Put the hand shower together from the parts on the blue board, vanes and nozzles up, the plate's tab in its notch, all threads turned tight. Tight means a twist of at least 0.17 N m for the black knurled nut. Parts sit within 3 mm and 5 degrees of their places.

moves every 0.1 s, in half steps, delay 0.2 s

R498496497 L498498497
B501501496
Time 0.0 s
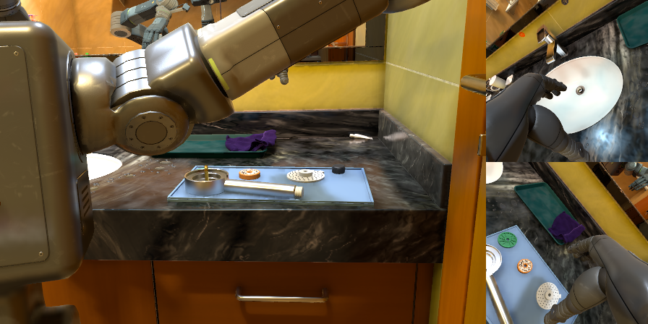C516 R515522481500600500478500598096t515488623i521606624m504606625r487607622l472604602e543482383 L393517483500600500522500402096t515512623i521394624m504394625r487393622l472396602e327488428

B503502487
R499498498 L499498498 B506505474
B509507460
B511510449
B514511439
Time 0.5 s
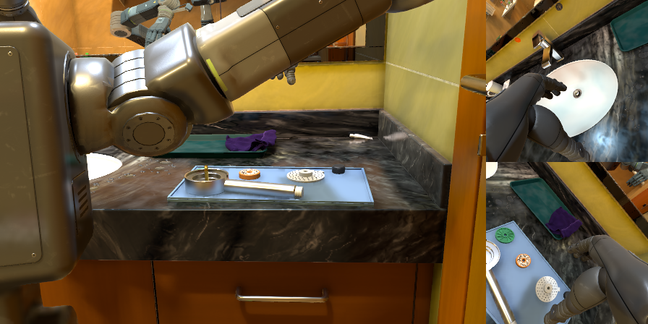C516 R522522476500600500485500599096t515488623i521606624m504606625r487607622l472604602e542482377 L400517486500600500515500401096t515512623i521394624m504394625r487393622l472396602e330488436

B516512431
B517513426
B517514423
B518514422
B518513424
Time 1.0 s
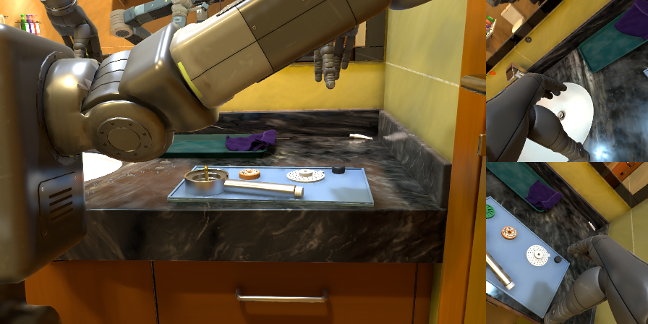C516 R538522456500600500508500600096t515488623i521606624m504606625r487607622l472604602e537482357 L422517494500600500492500400096t515512623i521394624m504394625r487393622l472396602e341488457

B517512428
B515511435
B512510446
B510508456
B507506468
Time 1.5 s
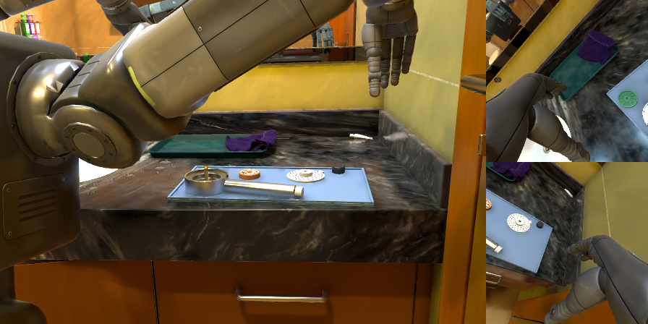C516 R553522427500600500535500594096t515488623i521606624m504606625r487607622l472604602e523482330 L452517496500600500465500406096t515512623i521394624m504394625r487393622l472396602e366488485

B504504480
hold
hold
hold
hold
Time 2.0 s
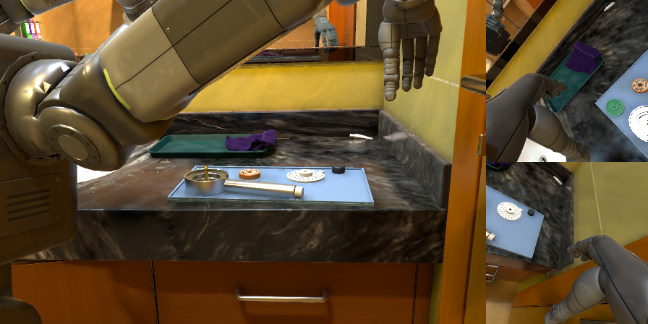C516 R555522420500600500541500591096t515488623i521606624m504606625r487607622l472604602e518482325 L458517495500600500459500409096t515512623i521394624m504394625r487393622l472396602e373488490

hold
hold
Rr500497501
Ri501500500m501500500r500476499l501488505
Ri502500500m502500500r501442481l505457504
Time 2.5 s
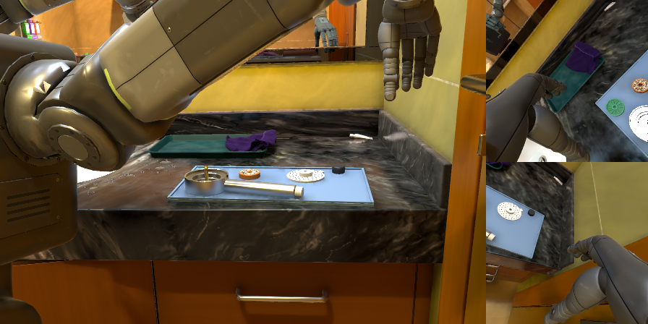C516 R555522420500600500541500591096t515488623i521606624m504606625r487607622l472604602e518482325 L458517495500600500459500409096t515512623i521394624m504394625r487393622l472396602e372488490

Ri502500500r502442455l507438480
Rr503465451l505452456
Rl502481459
Rl500499478
Rr500500495l501501493
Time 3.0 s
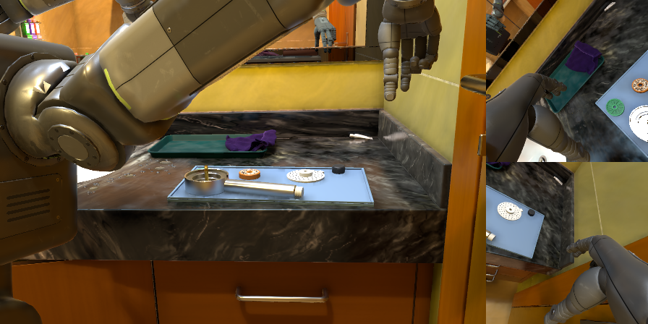C516 R555522420500600500541500591096t515488623i523606624m506606625r490540575l479537574e518482325 L458517495500600500459500409096t515512623i521394624m504394625r487393622l472396602e372488490

Rr500501496l501501496
Rl501500498 Lr500504501
Rl500500499 Li501500500m501500500r500524499l501512505
Li502500500m502500500r501557481l504543504
Li502500500r502558455l507562480
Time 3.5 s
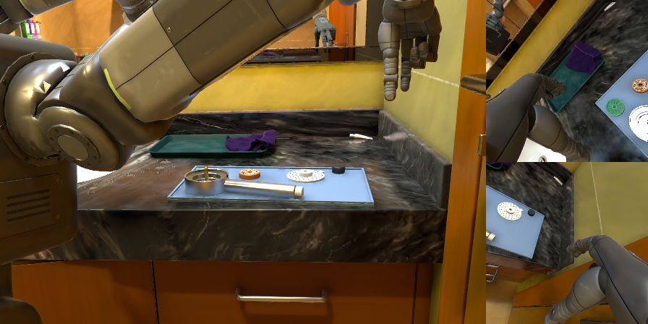C516 R555522420500600500541500591096t515488623i523606624m506606625r490540567l479539560e518482325 L458517495500600500459500409096t515512623i521394624m504394625r488397622l472396603e372488490

Lr503535451l505548455
Lr501509469l502519458
Ll500501480
Lr500500498l501499495
R495498502t500504501i500493501m500496500 L492498499t500496501i500507501m500504500r500500496l501499497
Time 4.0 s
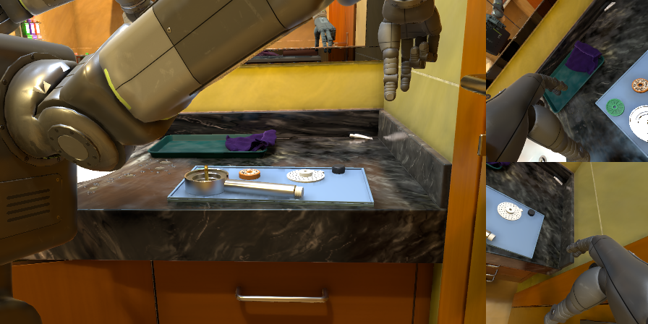C516 R555522420500600500541500591096t515488623i523606624m506606625r490540566l479539560e518482325 L458517495500600500459500409096t515512623i523394624m506394625r490460570l478462564e372488490

R487498513t500509501i500488501m500491500 L478504501t500491501i500512501m500509500
R476498528t500511501i500486500m500488500 L458514505t500489501i501514500m500512500
R462500548t500513500i501488500m500488500 L437538510t500487500i501512500m500512500l500500499
R448506565t500512500i501495500m500488500 L428562513t500488500i500512500m500512500
R441512579500498500500t500505500i500495500m501494500e508460558 L430584512t500488500i500513500m500512500
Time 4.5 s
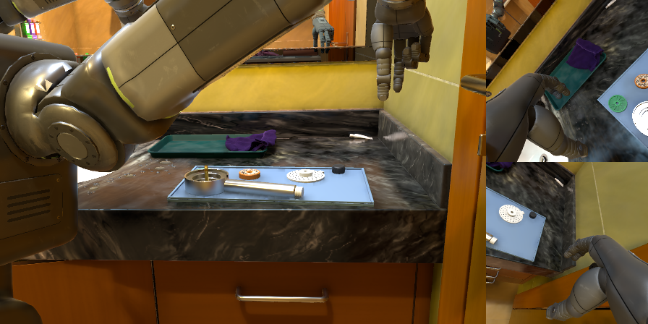C516 R552522424500600500541500591080t515498624i523591625m506595625r490540566l479539560e519481327 L453520495500600500459500409080t515502624i524409625m506405625r490460566l479461560e369489491

R437516586500496500500t500505500m501495500e503452571 L440594509t500487500i500505500m500512500
R436522588502496501500t500507500i500497500r500500499e501452578 L454596505t500495500i500505500m500505500e450548510
R434526587502496501500t500501500m500499500 L470590502t500497500m500505500e466544507
R435530585503494499500t500505500i500497500m500497500 L483566500t500501500i500501500m500501500
R435534585503494499500t500499500i500499500m500499500e502474592 L492544499t500488498i499505499m500507498r500499499l500500499
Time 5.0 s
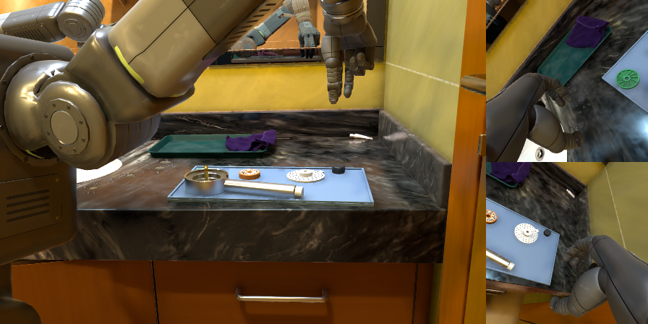C516 R537527445500600499539501592059t515511624i524584625m507585625r490540566l479539560e520470343 L438542498500600500459500409049t515486624i524422625m506420625r490460566l479461559e352501495

R437536584502494501500i500501500e518500591 L496520499t500498500i500501500m501502500r500499500l501500500
R440540583502494501500i500501500e526518591 Lt500491499i500505499m500505499r500500499
R440544583502494501500e524526595 Lt500503501i500498501m500498501r500500501l500500501
R441546579502494501500e523534594
R441548579502494501500e520540596
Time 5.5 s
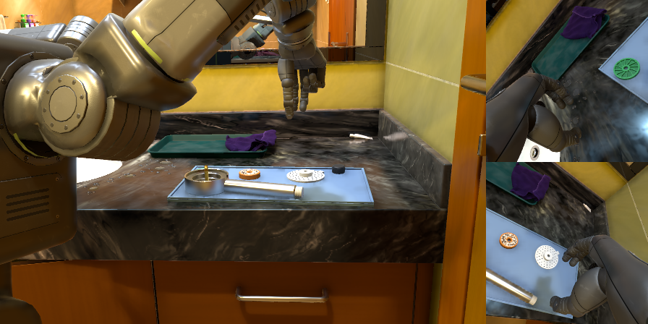C516 R521537467500600499534501594059t515510624i524584625m507584625r490540566l479539560e522465366 L437550498500600500459500409037t515478624i524427625m506426624r490460565l479461559e350507496

R442552577503494499500e516548596 Li500499500
R445560574501494498500e514558596
R451566568501494498500e512566589
R456568559502494501500e505560578
R465564545e494544566
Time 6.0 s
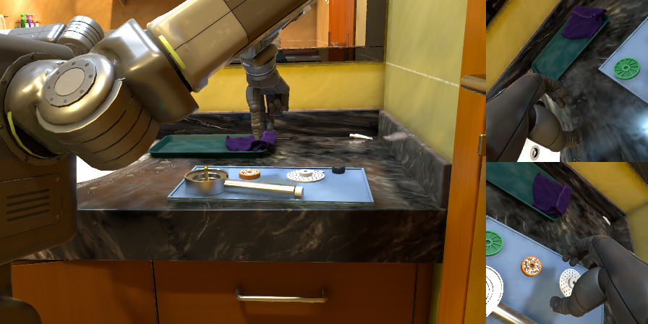C516 R506553489500600499528501596059t515510624i524584625m507584625r490540566l479539560e527479396 L437550498500600500459500409043t515482625i523424626m506424625r490460566l478461560e350506496

R478550526502496501500
R490534511
R497516501
hold
R501498498
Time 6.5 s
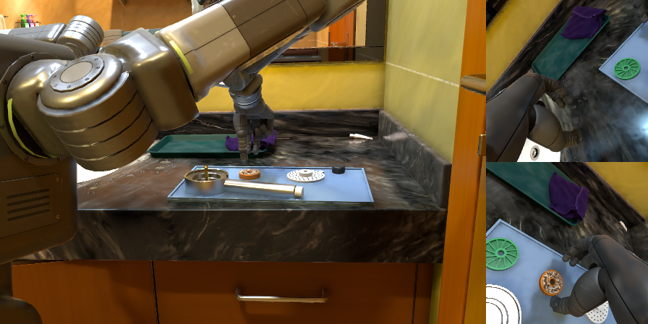C516 R501565496500600500525501597059t515510624i524584625m507584625r490540566l479539560e526486405 L437550498500600500459500409044t515482625i523424626m506424625r490460566l478461560e350507496

L498498499
hold
hold
hold
R497496497 L497496497
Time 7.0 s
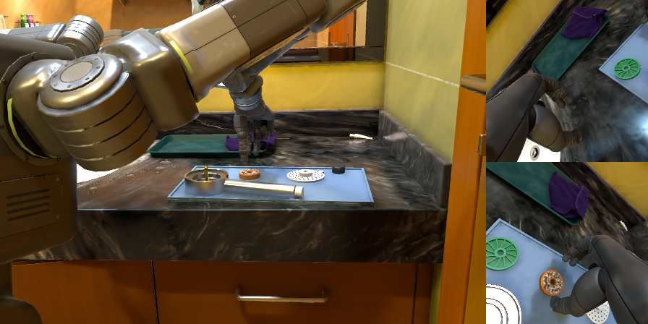C516 R501565496500600500525500597059t515510624i524584625m507584625r490540566l479539560e526486405 L437550498500600500459500409044t515482625i523424626m506424625r490460566l478461560e350507496

hold
hold
hold
R501514498
R501530498
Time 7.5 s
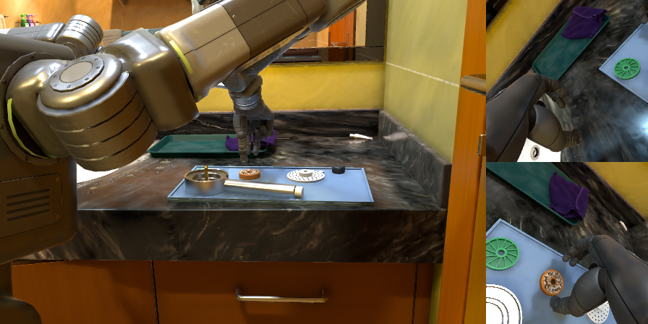C516 R501565495500600500525500597059t515510624i524584625m507584625r490540566l479539560e526486405 L437550498500600500459500409044t515482625i523424626m506424625r490460566l478461560e349506496

R500542500
R498538499
R498530499
R499518497
R499508497
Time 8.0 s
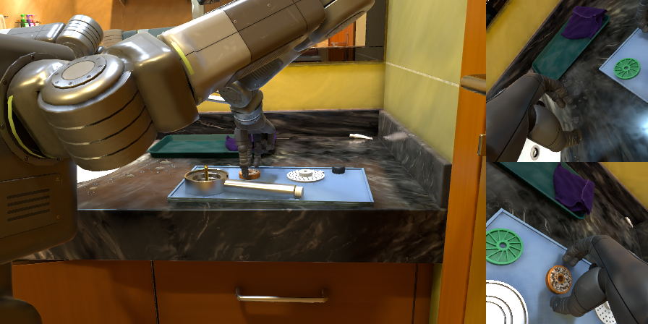C516 R501574495500600500525500597059t515510624i524584625m507584625r490540566l479539560e527490408 L437550498500600500459500409044t515482625i523424626m506424625r490460566l478461560e349506496

hold
R498498499
hold
hold
Rt500505500i500495500m500495500
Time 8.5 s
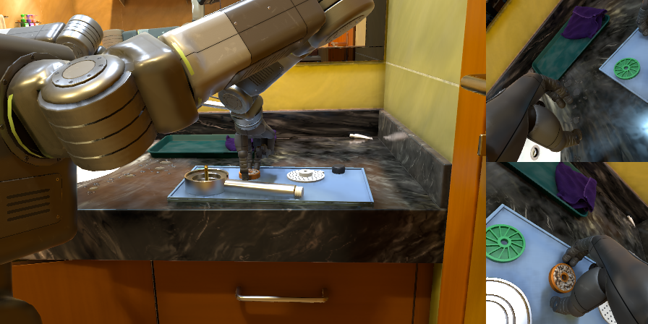C516 R501576495500600500525500597059t515510624i524584625m507584625r490540566l479539560e527491408 L437550498500600500459500409044t515482625i523424626m506424625r490460566l478461560e349506496

hold
Rt500505500i500495500m500495500
Rt500504500i500495500m500495500
Rt500504500i500495500m500495500
Rt500504500i500495500m500495500
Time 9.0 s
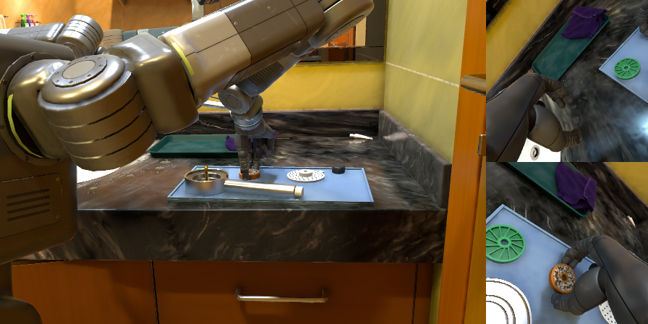C516 R501576495500600500525500597047t515516624i524577625m507578625r490540566l479539560e527491408 L437550498500600500459500409044t515482625i523424626m506424625r490460566l478461560e349506496

Rt500499500i500501500m500495500
Ri500501500m500498500
Rt500506499i500497499m500498499
Rt501513498i499493499m500496498r500500497l500500498
Rt501516497i499492499m499494498l501500497
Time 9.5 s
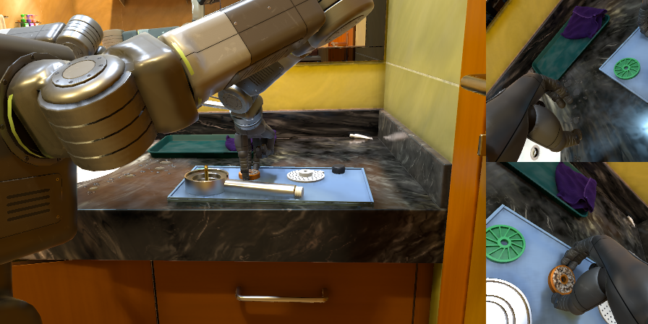C516 R501576495500600500525500597045t515515624i524576625m507575626r490540566l479539560e527491408 L437550498500600500459500409044t515482625i523424626m506424625r490460566l478461560e349506496

Rr500500497
R498490499m500493499r500500497l501501497
R499480497i499492499r500500497
R495462496r500500497l500500498
R492442493m500493498r500500497l500500498
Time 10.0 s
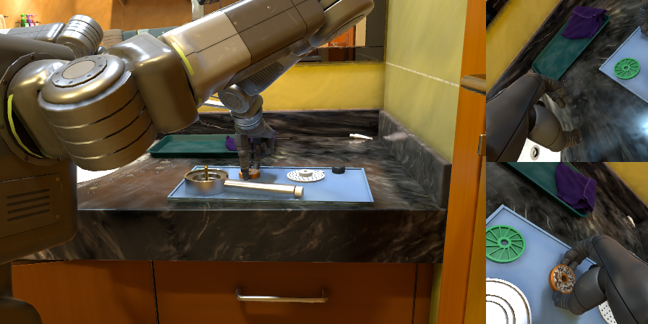C516 R501575495500600500525500597041t515518624i524574625m506574625r490540561l479539556e527491408 L437550498500600500459500409044t515482625i523424626m506424625r490460566l478461560e349506496

R481426483e505480474
R464420469t500514498r500501498l500501498e508484469
R448430455e504478470
R434450446e495470477
R427470441r499501499l500501499e496482488
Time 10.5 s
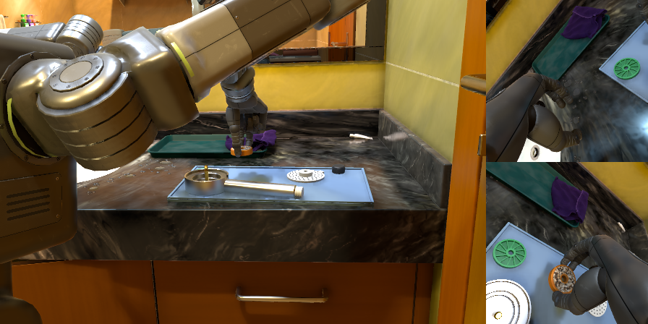C516 R496559491500600500525500597041t515518624i524574625m506574625r491541558l479540552e527485403 L437550498500600500459500409044t515482625i523424626m506424625r490460566l478461560e349506496

R430484444e501500496
R444492453e499502502
R459498465t501515498r500501499l500501499e497498503
R477496481
R489500490
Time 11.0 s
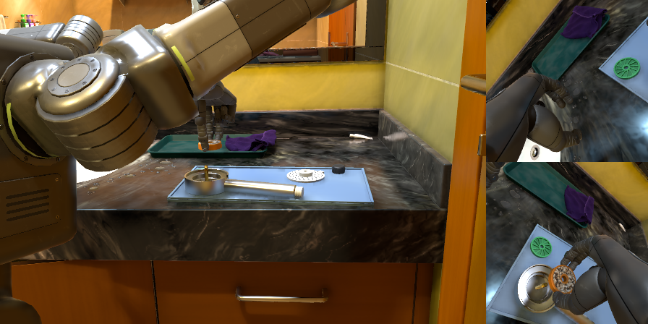C516 R480553478500600500525500597041t515518624i524574625m506574625r490542557l478541551e527482399 L436550498500600500459500409044t515482625i523424626m506424625r490460566l478461560e349507496

hold
hold
hold
R501502503
R502508505
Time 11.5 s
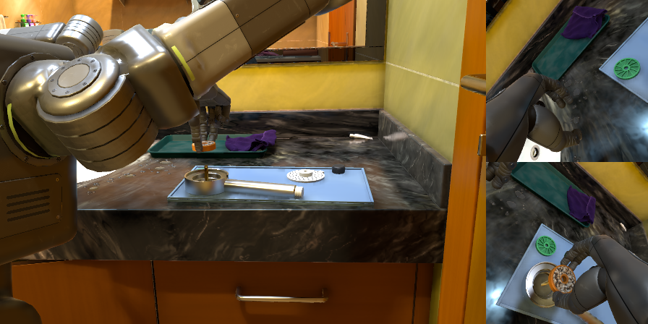C516 R478553476500600500525500597041t515518624i524574625m506574625r490542556l478542551e526481399 L437550498500600500459500409044t515482625i523424626m506424625r490460566l478461560e349507496

R502518505
R501524503
R499528502
R498530499
R499526497
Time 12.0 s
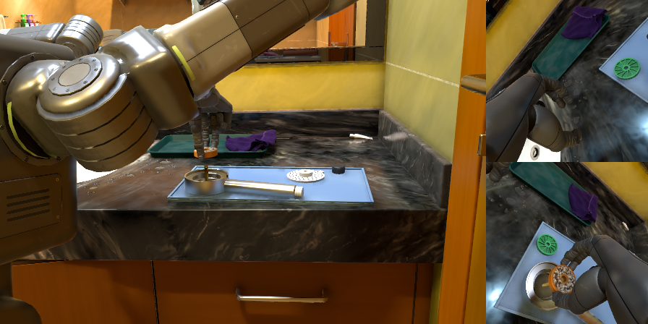C516 R479558477500600500525500597041t515518624i524574625m506574625r490542556l478542551e527483401 L437550498500600500459500409044t515482625i523424626m506424625r490460566l478461560e349507496

R501520498
R501516498
R498514499
R499516497
R501516498
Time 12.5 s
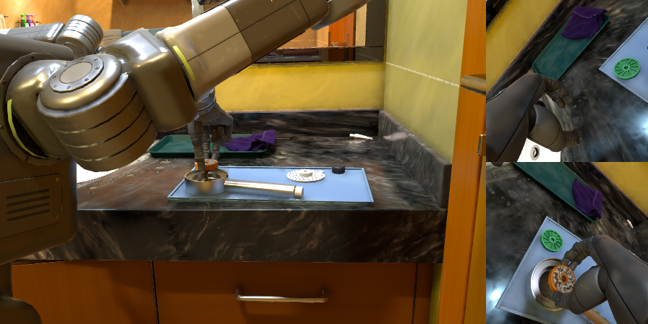C516 R479564478500600500525500597041t515518624i524574625m506574625r490542556l478542551e527486403 L436550498500600500459500409044t515482625i523424626m506424625r490460566l478461560e349507496

R501516498
R498514499t502514497r500501500
hold
R501502498
R501498498
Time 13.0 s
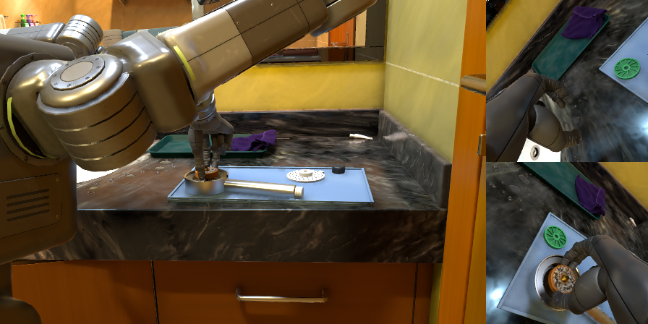C516 R479568478500600500525500597041t515518624i524574625m506574625r490543556l478542551e527488405 L436550498500600500459500409044t515482625i523424626m506424625r490460566l478461560e349507496

hold
hold
R498498499500502500500t500507499i500496499m500497499 L513498500t500505500i500495500m500495500
Rt500500501i500499500m500499500 L529500502501502498500t500511500i500490500m500490500
R499496497500502500500t500499500i500501500m500501500 L550502502500504500500t500512500i500488500m500488500
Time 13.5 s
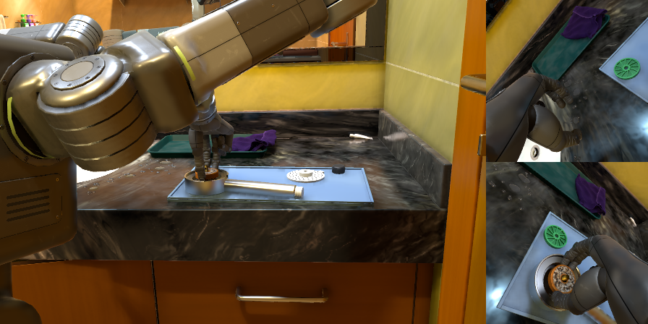C516 R479569478500600500525500597041t516518624i524574625m506574625r490543556l478542551e527488405 L437550498500600500459500409044t515482625i523424626m506423625r490460566l478461560e349507496

R501492498t500499500i500502500m500502500 L568506504500506500500m500492500
R501482498t500499499i500503500m500503500e501498496 L584512508500508500500e574504500
R501470496t500498500i500503500m500503500e502492488 L594520509501510498500e582508496
R509452480t500498500i500504500m500504500r500499501l500499501e507482467 L595528507503512499500e580514494
R517440462r500499502l501497503e516478442 L593538506501512498500e579524491
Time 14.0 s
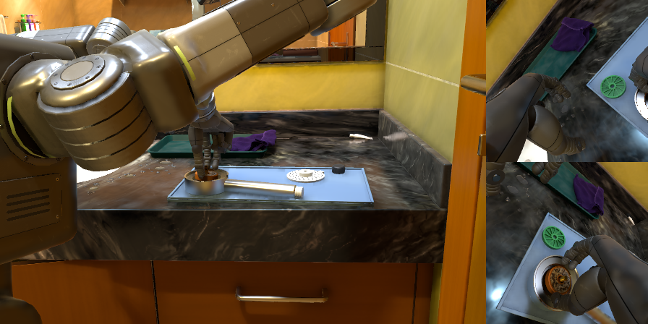C516 R479567478500600500527500596047t516515624i524577625m506577625r490543556l478542551e527488405 L453552500500600499455499411069t515495625i523411626m506411625r490460566l478461560e362507496

R531440441r500498506l501498505e527484414 L582542507501512498500
R540450425r500499504l500499503e532500399 L564544505501512498500
R546462414l500501504 L539540503503510499500
R548468411t499500500r500498503l500500503 L519530500501508498500
R548476411r500498503 L504516499
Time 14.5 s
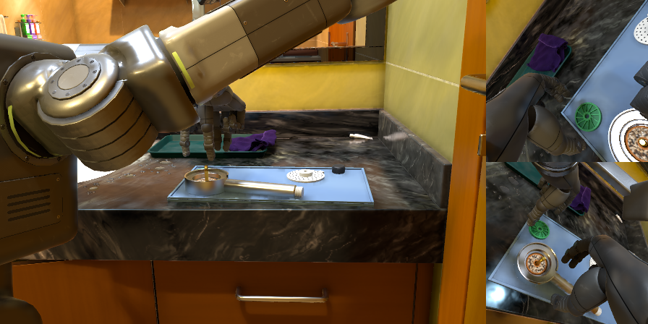C516 R486554465500600500527500596052t516514624i524580625m506580625r490541561l478540555e532484388 L474563502500600499445499416070t515495625i523411626m506411625r490460566l478461560e380512494

R548482411499498497500r500499503l500500502
R544490416
R539496424498498499500r500501501l501500501
R530504445r500501502l501499501
R518508466 L497498501
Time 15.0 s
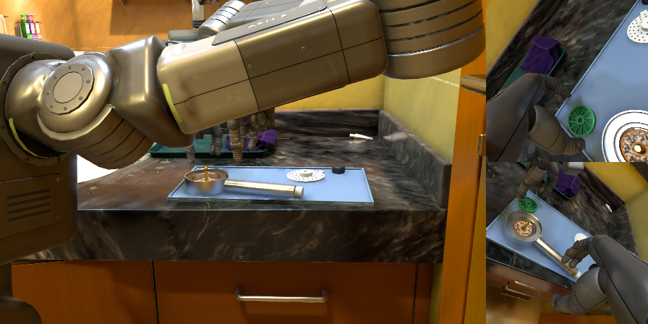C516 R499549442500600500526500597052t515513624i524580625m506580625r490539565l478540559e538497356 L476566502500600500443500418070t515495625i523411626m506411625r490460566l478461560e382515494

R507506486
hold
hold
R499498497500500500500
hold
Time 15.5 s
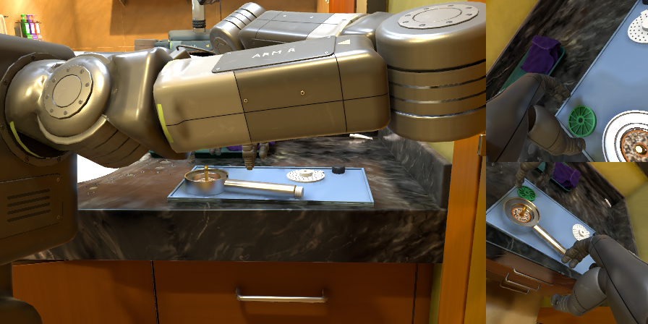C516 R502551436500600500525500597052t515513624i524580625m506580625r490540566l479539560e538509346 L476566502500600500443500418070t515495625i523411626m506411625r490460566l478461560e382516494

hold
L499510491
L500524487
L500538487
L499540491
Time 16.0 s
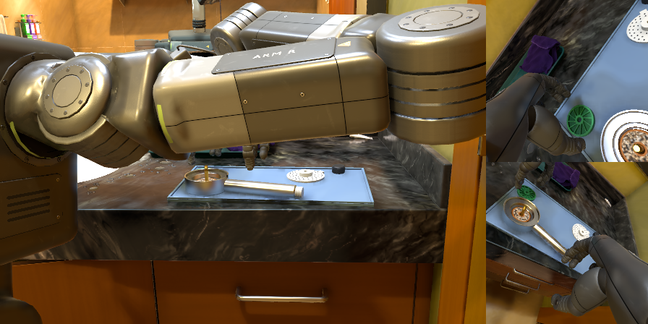C516 R502551436500600500525500597052t515513624i524580625m506580625r490540566l479539560e538509345 L476568501500600500443500418070t515495625i523411626m506411625r490460566l478461560e382516494

L498534495
L496520499
hold
hold
L498500499
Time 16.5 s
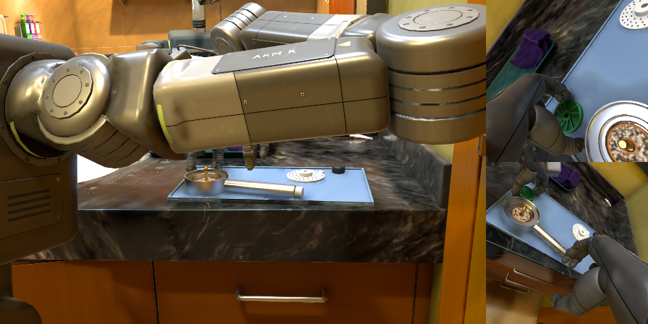C516 R503551436500600500525500597052t515513624i524580625m506580625r490540566l479539560e538509345 L476576500501600500443500418070t515495625i523411626m506410625r490460566l478461560e383521494

Lt500496500i500503500m500505500
hold
Lt500496500i500503500m500505500
Lt500496500i500503500m500505500
Li500504500m500505500
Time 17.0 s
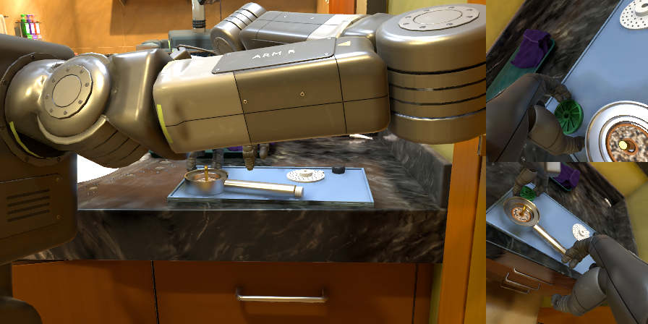C516 R503551436500600500525500597052t515513624i524580625m506580625r490540566l479539560e538509345 L476576500501600500443500418065t515493625i523414626m506412625r490460566l478461560e383521494

Lt500496500m500505500
Lt500496500i500504500m500505500
Lt500496500i500504500m500505500
Lt500496500i500504500m500505500
Lt500496500i500505500m500505500
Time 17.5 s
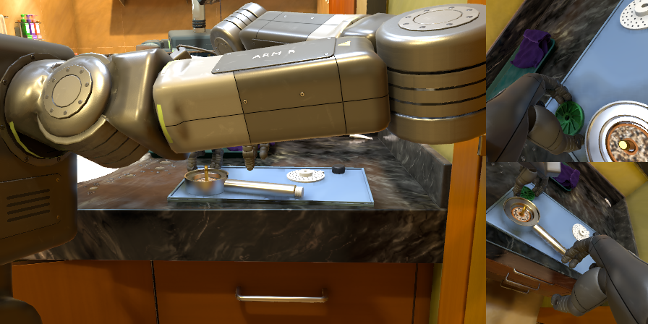C516 R502551436500600500525500597052t515513624i524580625m506580625r490540566l479539560e538509345 L476576500501600500443500418057t515489625i523418626m506416625r490460566l478461560e383521494

Lt500496500i500505500m500505500
Lt500501500i500505500m500501500
Lt500499500i500501500
Lt500494499i500503499m500503499r500500499l501500499
Lt500489499i500504499m500505499r500500497l501500497
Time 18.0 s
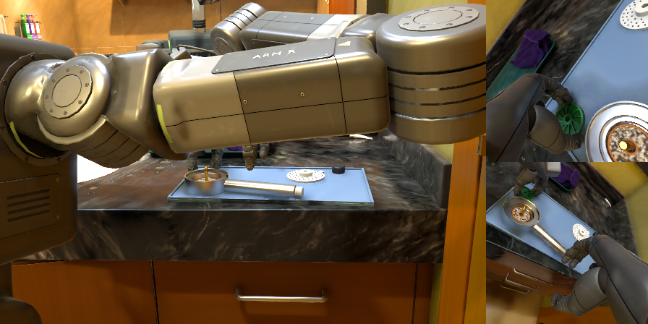C516 R503551436500600500525500597052t515513624i524580625m506580625r490540566l479539560e538509345 L476576500501600500443500418053t515489625i523423626m506418625r490460566l478461560e383521494

Lt501487499i500506499m500506499
L496494499t501488499r500500497l501500497
L498482499t501488498i499506499m500507499r500500497
L499462496r500500497l500500498e504474499
R496496499 L500436487t501488499r500500497l500500498
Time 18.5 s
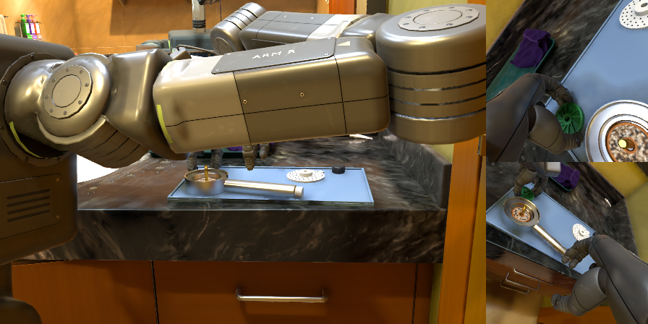C516 R503551436500600500525500597052t515513624i524580625m506580625r490540566l479539560e538509345 L476575500500600500443500418050t515486624i524424625m506419625r490460562l479461556e383521494

L501418473
L502414450r500499497l500499498
L505428430
L508452416e533464484
L507474418r500499498l500499498
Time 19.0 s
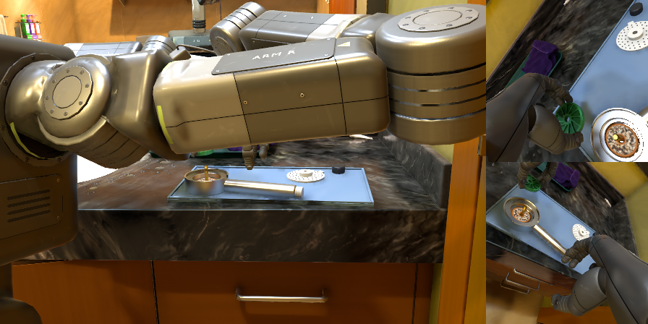C516 R502551436500600500525500597052t515513624i524580625m506580625r490540566l479539560e538510345 L477559493501600500443500418050t516487624i523424625m506420625r490459559l479460553e384513493

L504490438
L503496461
L500500481r499499499
L498498495
hold
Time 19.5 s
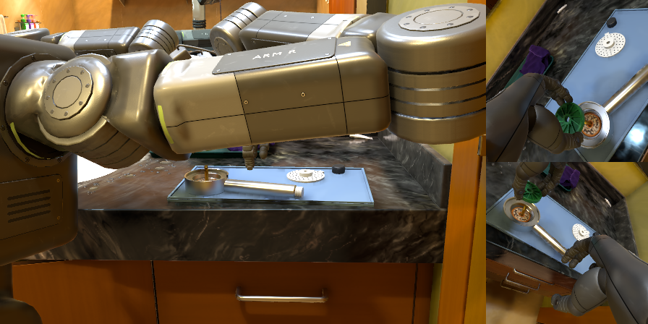C516 R502551436500600500525500597052t515513624i524580625m506580625r490540566l479539560e538509346 L479554477501600500443500418050t516487624i523424625m506420625r490458556l478459551e391507490

hold
L502504501
L506510500
L507518498
L503524497
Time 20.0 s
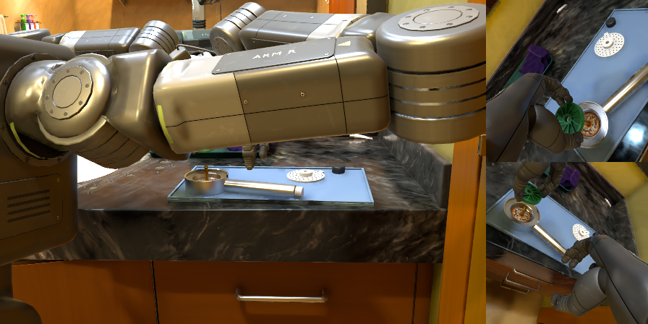C516 R502551436500600500525500597052t515513624i524580625m506580625r490540566l479539560e538509346 L479555477500600500443500418050t516487624i523424625m506420625r490458556l478459551e391508490

L501528498
L498530499
L498526499
L498520499
L498518499
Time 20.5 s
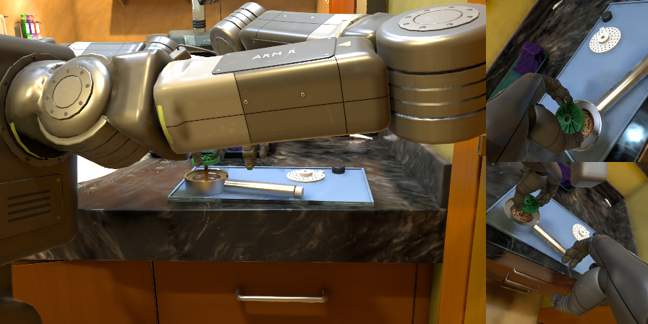C516 R502551436500600500525500597052t515513624i524580625m506580625r490540566l479539560e538509346 L480562477500600500443500418050t516487624i523424625m506420625r490458556l478459551e393512490

L496518499
L496518499t499487498r500499500
L498514499e503502499
L498508499
hold
